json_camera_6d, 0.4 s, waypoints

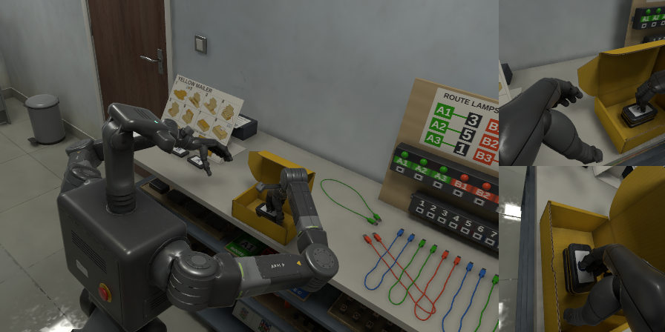R 87 170 1382, -2 89 45, -29 -43 85, 71, tips 15 4 124, 21 89 126, 4 90 125, -12 90 121, -27 88 109. L -109 -3 1427, 47 86 21, -66 50 -55, 88, tips 15 5 124, 21 -98 125, 4 -99 125, -12 -99 122, -27 -99 105. Base. Camera 1805, 7 -84 -54
{"right": {"position": [0.087, 0.170, 1.382], "rotation": [-0.957, 0.108, -0.269, -0.289, -0.435, 0.853], "gripper": 0.071, "thumb": [0.015, 0.004, 0.124], "index": [0.021, 0.089, 0.126], "middle": [0.004, 0.090, 0.125], "ring": [-0.012, 0.090, 0.121], "little": [-0.027, 0.088, 0.109]}, "left": {"position": [-0.109, -0.003, 1.427], "rotation": [0.581, -0.117, -0.806, -0.664, 0.504, -0.552], "gripper": 0.088, "thumb": [0.015, 0.005, 0.124], "index": [0.021, -0.098, 0.125], "middle": [0.004, -0.099, 0.125], "ring": [-0.012, -0.099, 0.122], "little": [-0.027, -0.099, 0.105]}, "base": [0.000, 0.000, 0.000]}

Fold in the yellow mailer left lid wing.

{"right": {"position": [0.087, 0.176, 1.383], "rotation": [-0.958, 0.095, -0.271, -0.285, -0.423, 0.860], "gripper": 0.072, "thumb": [0.015, 0.005, 0.124], "index": [0.021, 0.092, 0.125], "middle": [0.004, 0.089, 0.125], "ring": [-0.012, 0.090, 0.121], "little": [-0.028, 0.091, 0.109]}, "left": {"position": [-0.100, -0.009, 1.452], "rotation": [0.557, -0.340, -0.757, -0.529, 0.557, -0.640], "gripper": 0.088, "thumb": [0.015, 0.005, 0.124], "index": [0.021, -0.098, 0.125], "middle": [0.004, -0.098, 0.125], "ring": [-0.012, -0.099, 0.122], "little": [-0.027, -0.099, 0.105]}, "base": [0.000, 0.000, 0.000]}
